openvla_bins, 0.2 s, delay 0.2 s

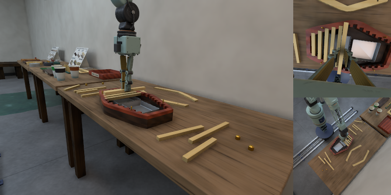R -105 -60 866, -5 95 30, 61 26 -75, 17. Camera 307, 4 -96 -29

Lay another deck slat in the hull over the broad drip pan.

128 131 129 128 128 128 0
